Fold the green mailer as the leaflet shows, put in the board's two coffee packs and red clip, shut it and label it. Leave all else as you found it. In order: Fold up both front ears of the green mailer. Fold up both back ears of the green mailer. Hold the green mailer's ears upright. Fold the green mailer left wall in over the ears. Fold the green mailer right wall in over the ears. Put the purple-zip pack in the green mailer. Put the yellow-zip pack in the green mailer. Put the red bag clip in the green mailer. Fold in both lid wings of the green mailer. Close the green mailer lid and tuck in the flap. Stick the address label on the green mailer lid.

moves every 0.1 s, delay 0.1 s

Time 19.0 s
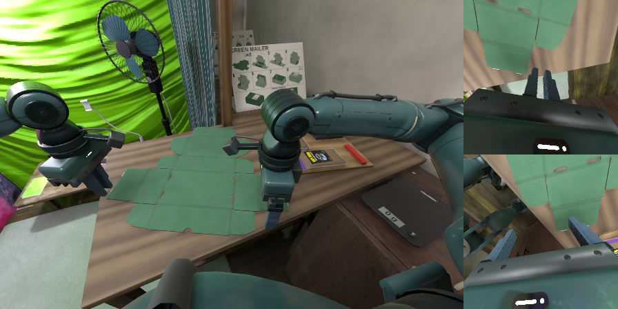C541 R521587309500600500507500600099e595543317 L426588316500600500493500400012e378533258 E486541

R500514500500500500460 L501514499
R501514500500500500460 L501514500
R501514500500500500460 L501515500
R500513499500500500460 L501514500
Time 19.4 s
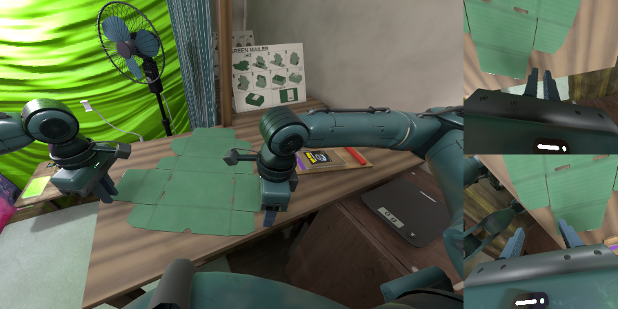C541 R521594309500600500507500600063e596546317 L427594315500600500493500400012e378535258 E486541

R500514499500500500460 L501514499
R500514500500500500467 L501514499
R500514500 L502515500
R500513500 L502515500500501500500
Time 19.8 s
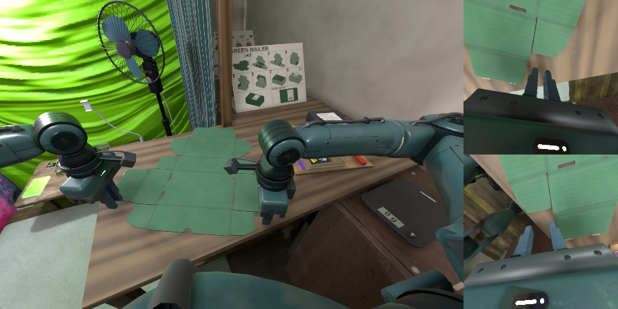C541 R521600309500600500507500600027e596549316 L428600315500600500493500400012e378538259 E486541

R500513500 L501514500
R500514500 L501514499
R499516501500497500500 L501516500500503500500
R497516501500494500500 L503516500500506500500
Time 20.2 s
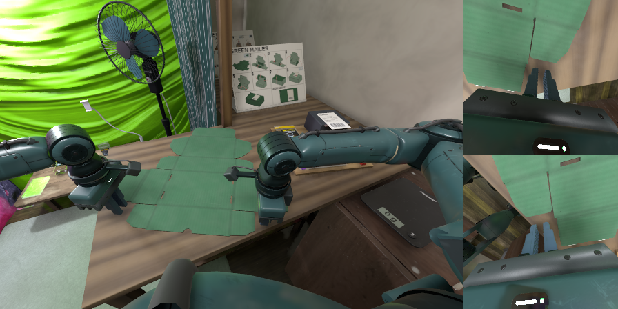C541 R521606309500600500507500600012e596552316 L428606315500600500492500400012e378540259 E486541

R491510501 L510511500500505500500
R485503501501498500500 L515504499e505498509
R487503501501499501500 L514504499501501499500
R491503501503500502500 L509503499503500498500
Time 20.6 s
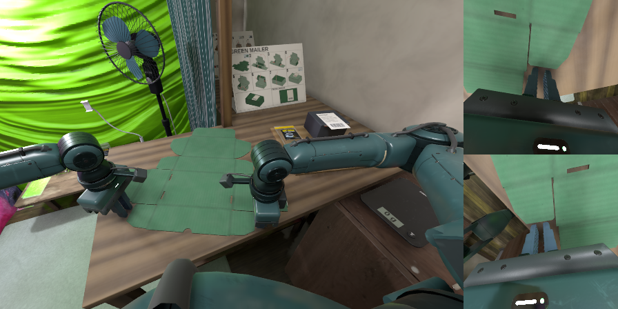C541 R519609310502600501501499600012e593554318 L431610315499600500487500401012e379541262 E486541

R493502501510500502500 L507502499510501497500
R493501501516501502500 L507501498515500496500
R494500500512506502500 L507501498511494496500
R494500500505512502500 L506501498504489497500
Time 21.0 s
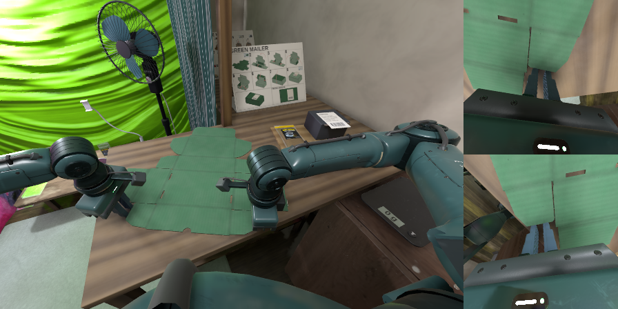C541 R518608310503599513502487599012e590554319 L431609315499599513487513402012e377541258 E486541

R495496501501510503500 L506496498500491497500
R494490501500504503500 L507491498
R491484501497501503500 L510485499496500498500
R488483501493500503500 L512484499492501498500
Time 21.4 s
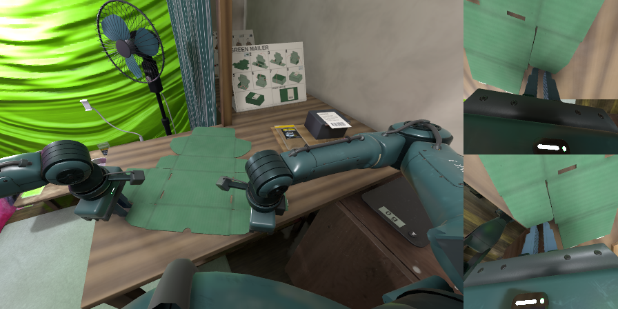C541 R518606309504599516513484598012e589554319 L431607314499599517499517401012e376540256 E486541

R485484502490499504500 L516484499490501498500
R482486503490498504500e494493504 L519487498489502498500
R480490503493497504500e488495505 L521492498492504498500
R477496503496496503500e483499507 L523498498495505498500
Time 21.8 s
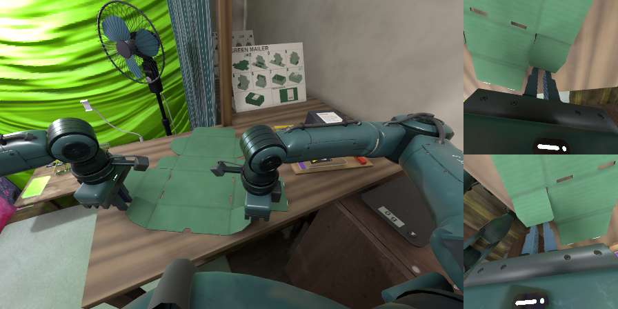C541 R515599310503600503511496599012e587551321 L435600315498600504498504400012e380537262 E486541

R477499503e479500508 L523500499
R476498502500499501500 L525499498500501498500
R476501502501500503500 L524501498500501497500
R478505502501500505500 L522504498500500496500
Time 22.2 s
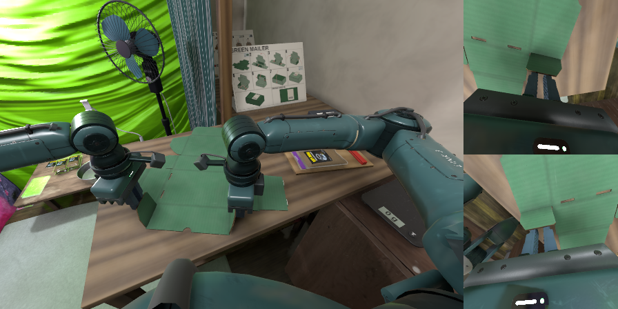C541 R505598310501600500508500600012e578550324 L445599314500600500493500400012e384537268 E486541

R481509502501500506500 L519508499500500494500
R485511501501500507500 L516511499500500493500
R487514500500500506500 L512515499499500494500
R491516501500500505500 L509516500499500495500e501507501
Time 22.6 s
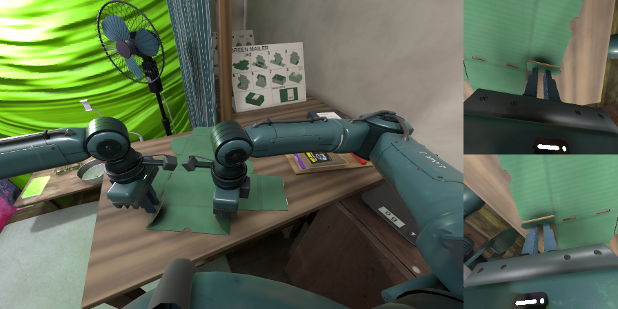C541 R497601311493600501507500600012e575553325 L453602313507600500493500400012e386540271 E486541

R494516501500500504500 L506516500500500496500
R498512500500500503500 L502512500500500497500
R507500499500500500500 L493500500500500500500
R518487499500500497500 L482487502500500504500
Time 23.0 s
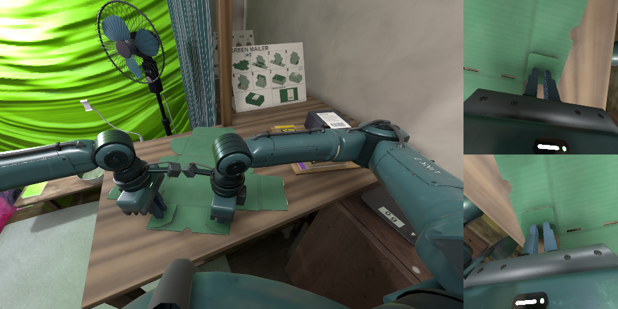C541 R494607311487599501508500600012e575557323 L456608313514599499493500400012e386543271 E486541

R528480504500500494500 L473480508501500506500
R534479510499500493500 L467479515501500507500
R537486519499500493500 L466486525500500507500
R536494527500500494500 L468493533500500506500
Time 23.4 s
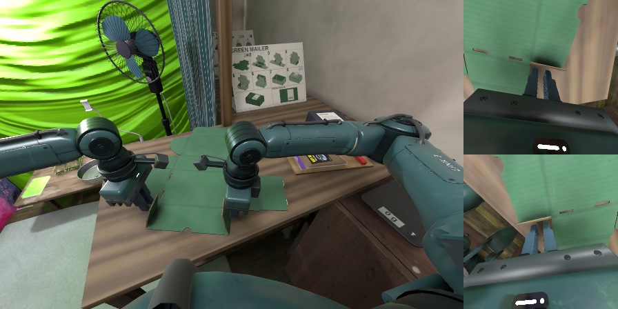C541 R505600313493600501507500600012e583552322 L445601316507600500493500400012e384539268 E486541

R531499535500500496500 L475498540500500504500
R524499540 L482499543e515497517
R519500544500500499500 L488500546
R517500545500500499500 L491500547501500501500
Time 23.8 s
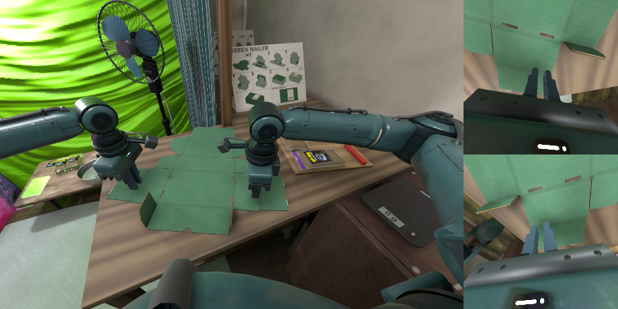C541 R518598327499600500507500600012e593549318 L434599332501600499493499400012e388538273 E486541

R515500545 L492501547
R514500545e497496502 L494501547
R510501546e492495505 L498502547
R505502544 L501502544
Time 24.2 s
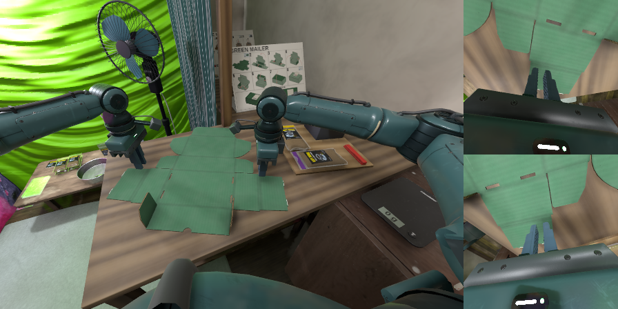C541 R524598346500600500507500600012e594548318 L431599352500600500493500400012e399539283 E486541

R502502527 L502502528
R500500510
hold
hold
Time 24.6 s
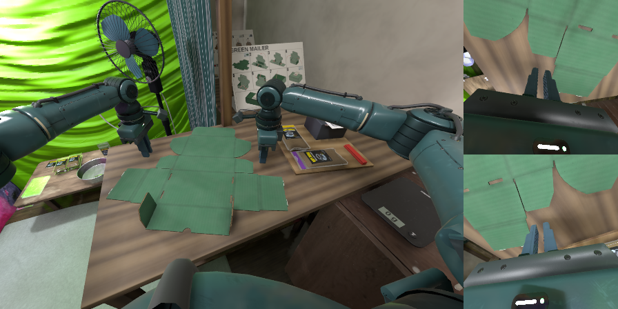C542 R526599358500600500507500600012e590548319 L431600364500600500493500400012e412540291 E486541

R498514501 L502513501
R497526502500499500500 L504525502
R496528502500496500500 L504528501499503500500
R496521502500494500500 L504521501500506500500
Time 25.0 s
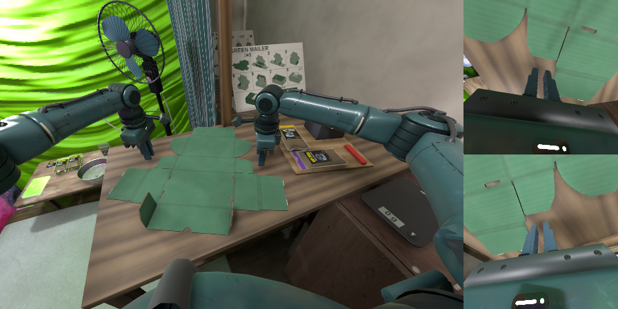C541 R525604358500600500507500600012e589550320 L432605364500600500493500400012e413543291 E486541

R491511501 L509510500500505500500
R486503501500498500500 L514503499
R487503501501499501500 L513503500501501500500e500497499
R491502500504500501500 L507502500504500499500
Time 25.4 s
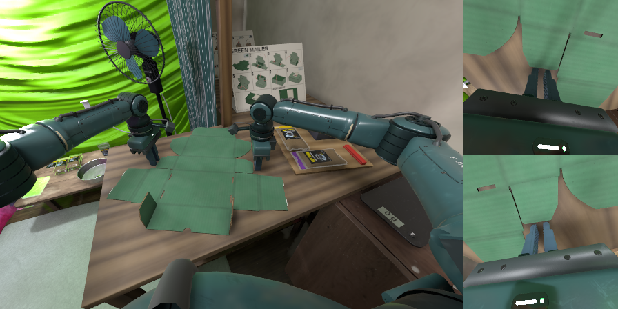C541 R522609360501600500501500600012e586552321 L435609364500600500487500401012e415546292 E486541

R492502499510499502500 L506502500510501497500
R492501499515500502500e510496496 L506501500515500496500
R492501499511506502500e505497498 L506500499511494497500
R493500499505511502500 L506499499504489498500
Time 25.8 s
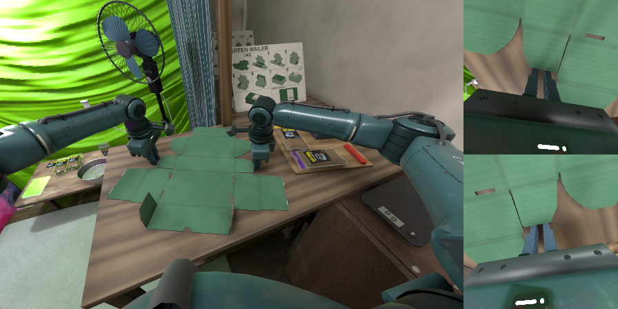C541 R522608360502599513502487599012e589551320 L435609364500599513488513402012e406544288 E486541

R493496499501509502500 L506495500500491498500
R492490499499504502500 L507490500
R490484500496501503500 L510485499496500498500
R488482500493500504500 L513484499492501498500
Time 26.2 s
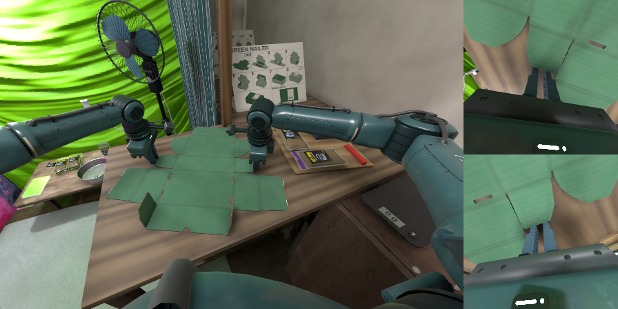C541 R522607359504599516513484598012e588550320 L435607364498599516499516401012e404543286 E486541

R485483501490498504500 L516484499490501498500
R483486501490497503500 L519486499490502498500
R480491502493496502500 L522491499492504498500
R478496502496496502500 L523497499495505499500
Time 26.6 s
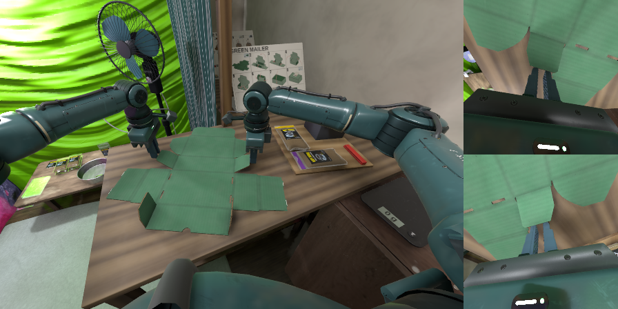C541 R518599359502600504512496599012e583548323 L438599364499600504498504400012e412540291 E486541

R475499502498497502500 L525501498498504499500
R475500502 L525500498
R476501502501500502500 L524501498500500498500
R478504502501500504500 L522504499500500496500
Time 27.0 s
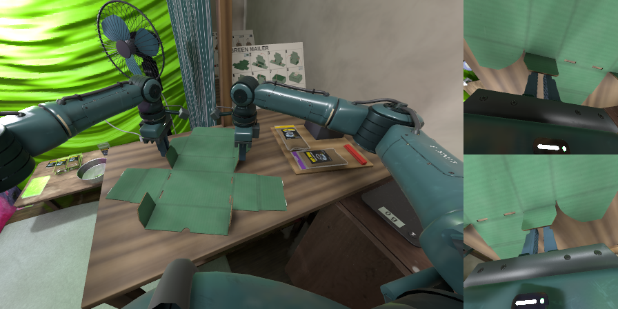C541 R508598360500600499507501600012e575548325 L448598363500600500493500400012e418540293 E486541

R481509502501500506500 L519509499499500494500
R484512501501500507500 L516512499499500493500e503505501
R488514501501500507500 L512514499500500493500e500507501
R491516500500500506500 L509515500500500495500
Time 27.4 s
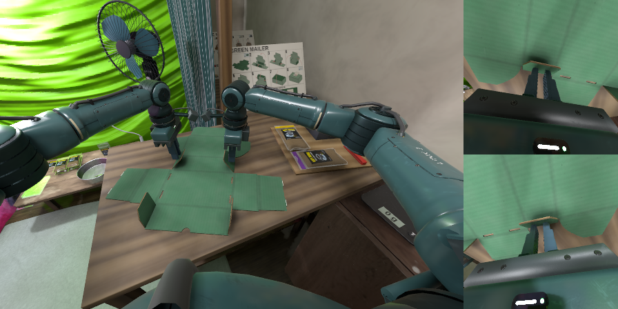C541 R500601361493600501507500600012e571551326 L456602362507600499493500400012e421542294 E486541

R494516500500500504500 L506516499500500496500
R498512500500500502540 L503512500500500498540
R505493500500500498540 L495493500500500502540
R512474500500500495540e503483502 L488474501500500505540
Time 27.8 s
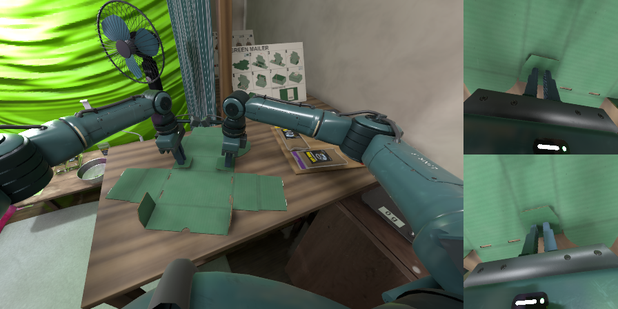C541 R497607360487599501507500600012e571554325 L459607362513599499493500400012e421545294 E486541

R516462500500500493540e502475503 L484463501501500507540
R516463499499500493540 L487464498501500506540
R512476500499500494540 L505475484500500500540
R507489501499500495540 L526489469499500493536
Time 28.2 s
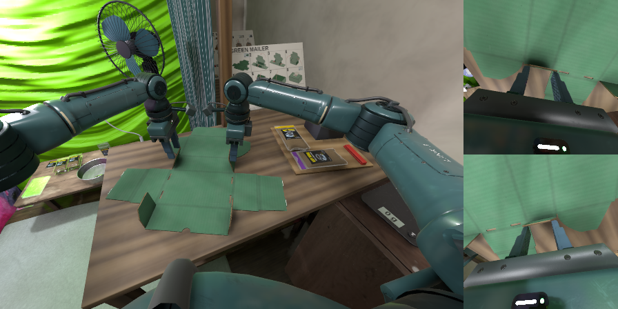C541 R503594360495600501507500600047e573546326 L454595362505600500493501400048e419538294 E486541

R503497501500500496540 L541501463499500489500e479503491
R500499500500500499535 L547508466498500486500
R500500500500500500500 L550512469498500485500
L551514471498500484500
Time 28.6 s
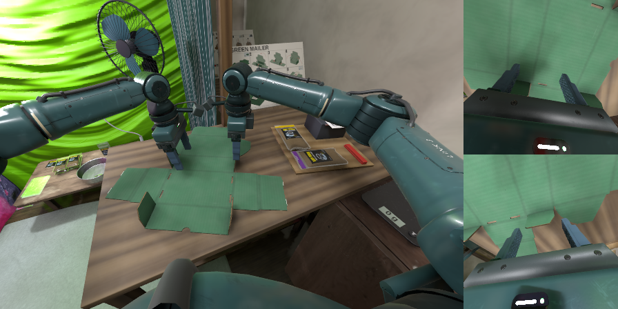C541 R505590361500600500507500600083e571544326 L468592349518598499493500400083e411538290 E486541

L550514471499500484500
L547512473499500485500
L529507483499500491500e500509499
L511503494e501501500
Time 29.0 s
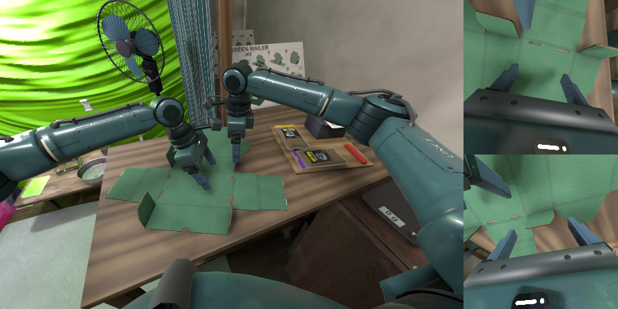C541 R505590361500600500507500600100e571544326 L489598337540592498493500400084e410547289 E486541

hold
hold
hold
hold
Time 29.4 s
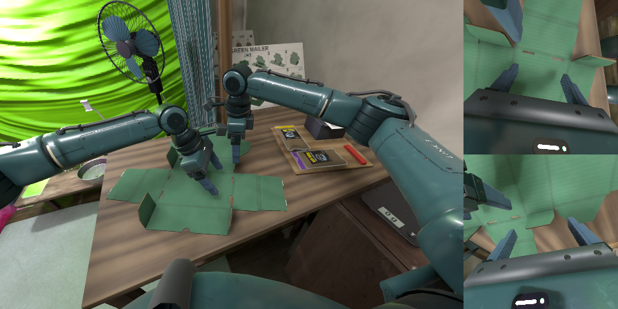C541 R505591361500600500507500600100e571545326 L492600335542591497493500400084e410548289 E486541

R500513498 L498515500
R499525496 L497529500
R499528494 L498531500
R499520492 L500520501
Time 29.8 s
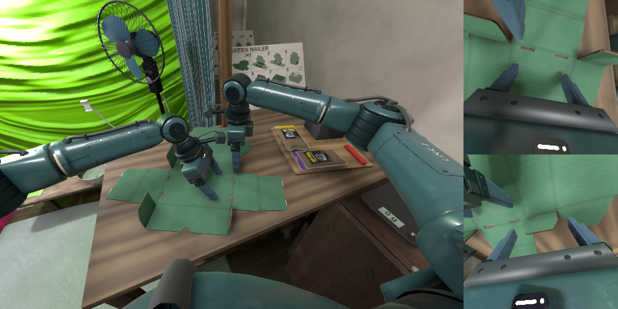C541 R505598359500600500507500600100e572547326 L491607335542591497493500400084e410552289 E486541

R499512488498500500500 L500513502500499500500
R498507486495500500500 L500513504499498501500
R498500488495500500500
R499495488 L500513504500498501500
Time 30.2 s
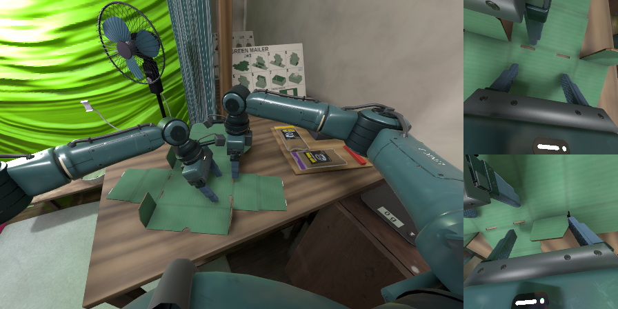C541 R505602356500600498508502600103e573551326 L491608336543590496493499400083e411554289 E486541

R498492486496499501500
R498493485
R498494483494499500500
R498494481493499499508
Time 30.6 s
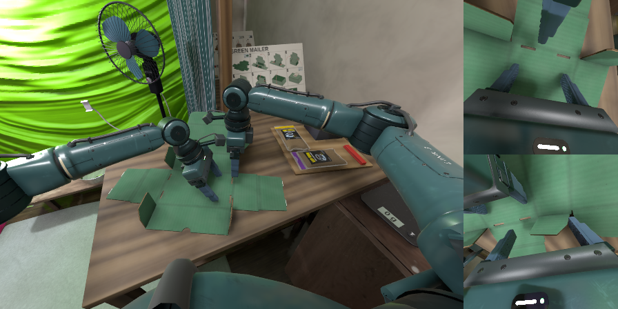C541 R504597353499600498508502600104e574549326 L491608336543590496493499400083e411553289 E486541

R498495480492499500500
R498497479491499500509 L500513503
R499498479490499500510e501498500 L500512502500499501500
R498499478490499500500
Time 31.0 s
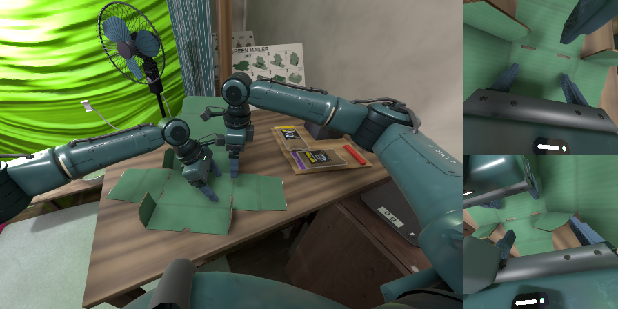C541 R504592347499600494509506599110e575548326 L491608336543590496493499400083e411554289 E486541

R498500477490499500500 L500511501501500501500
R498501477491499500500 L500510500
R498504478492499500500 L500509499
R499506480 L500509499501501500500
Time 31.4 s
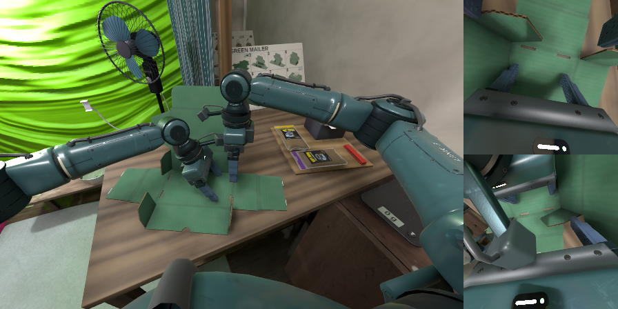C541 R503589340498599488508512599110e575546326 L491608336542590497493500400083e410553289 E486541

R499507486
R500508493
hold
hold
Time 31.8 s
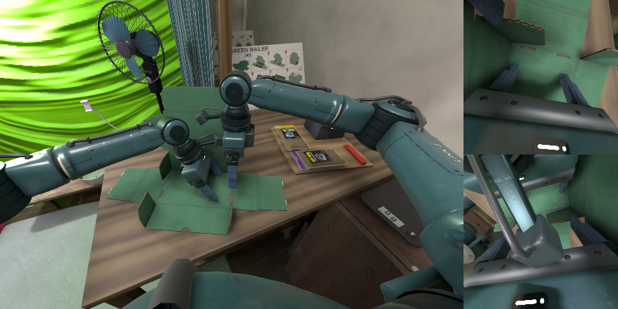C541 R503589336498599487508513599110e576546325 L491608336543590497493500400083e410553289 E486541

L486492497501494504460
L474477495501487507460e479476492
R500508497 L471470495502483507460e474471488
L476477493502483505466e478477488
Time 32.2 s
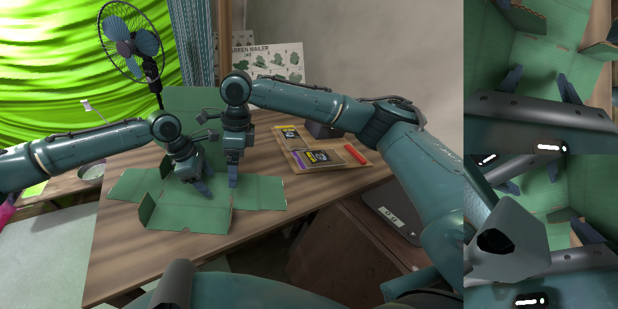C541 R503589335498599487508513599110e576546325 L485602334537593502505500400064e406549287 E486541

L480486493502483504500
L482490493502482503500
L483492492502482502500
L483494492502482501500
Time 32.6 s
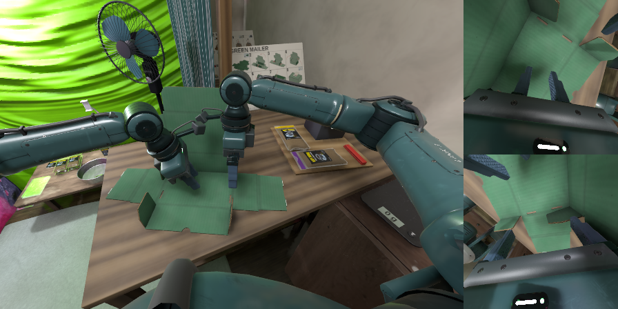C541 R503589335498599487508513599110e576546325 L476596331530594514530504405034e397542282 E486541

L483494492502482501500
L483495492502482502500
L483495492502482502500
L483494492502482502500
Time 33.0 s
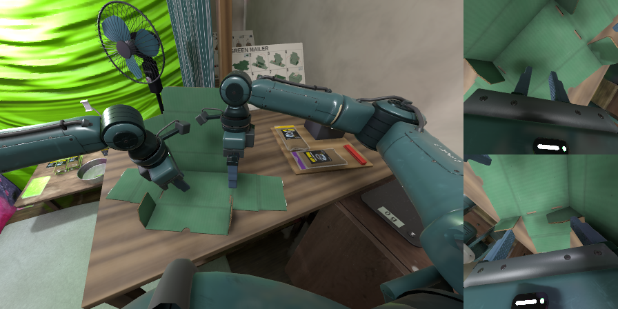C541 R503589335498599487508513599110e576546325 L469593327523594524554509416034e391539277 E486541

L483494492502482501500e490490489
L483496492502482500500
L484497492503483499500
L485498493504483498500
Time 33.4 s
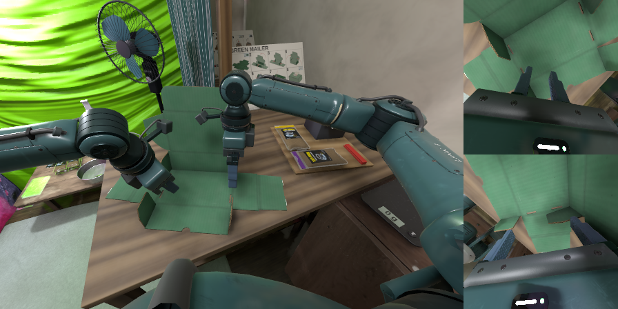C541 R503588335498599487508513599110e576546325 L462590323514593533574512434034e387535272 E486541

L487499493505483496500
L487501493505483495500
L488502493506484494500
L488503493506484493500
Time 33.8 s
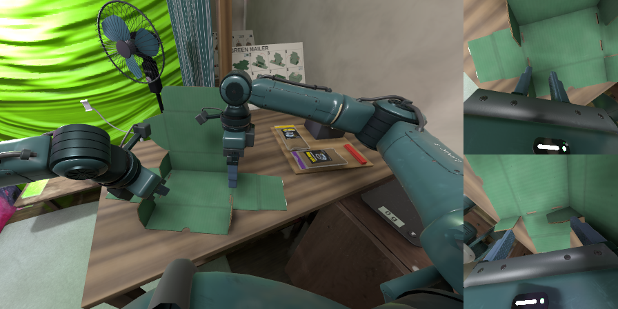C541 R503588335498599487508513599110e576546325 L456590320510590543588512455034e382536266 E486541

L488503493506485493500
L488504493506485493500
L489506493507485493500
L489510494507485494500
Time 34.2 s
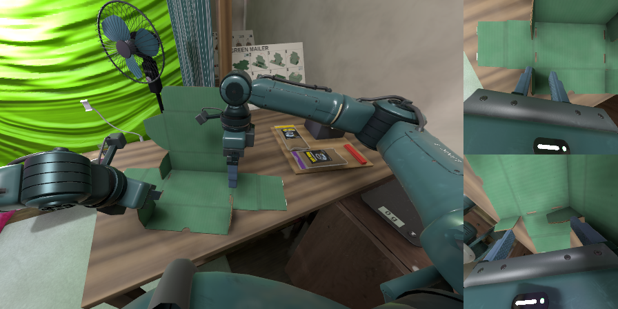C541 R503588335498599487508513599110e576546325 L451591316508584553597505477034e378540259 E486541

L491524495505488495500e497515491
L493535497503492496488
L497531498
L499521500
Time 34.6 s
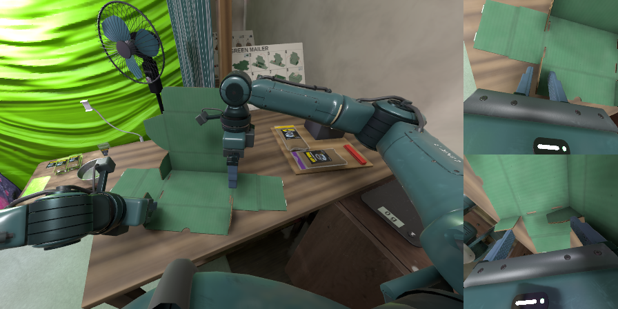C541 R503589335498599487508513599110e576546325 L448602314505580560600500492025e376547254 E486541

L500510501
hold
hold
L500500500500500500478
hold
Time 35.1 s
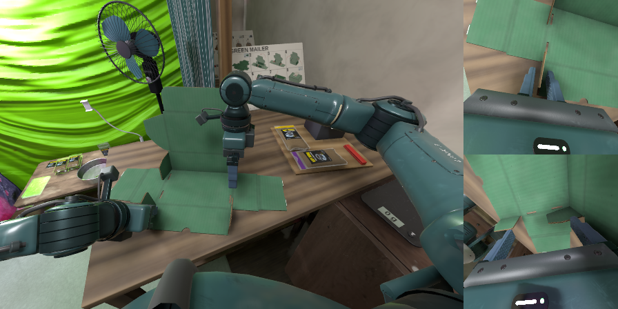C541 R503589335498599487508513599110e576546325 L448605314505580560600500492022e376550254 E486541

hold
hold
L499501501
hold
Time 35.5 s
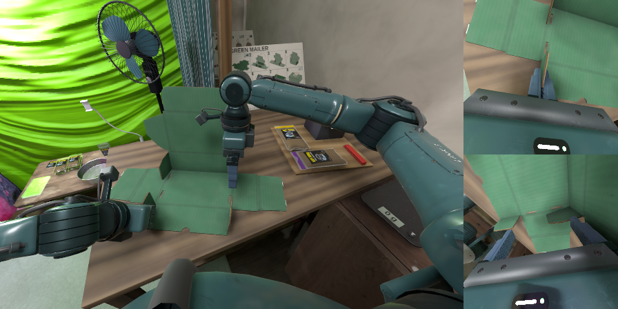C541 R503589335498599487508513599110e576546325 L448605314505580560600499492003e376550254 E486541

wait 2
L499499502492499501500
L499497504484499502500
L499497505480499502500
L499497504480499502500
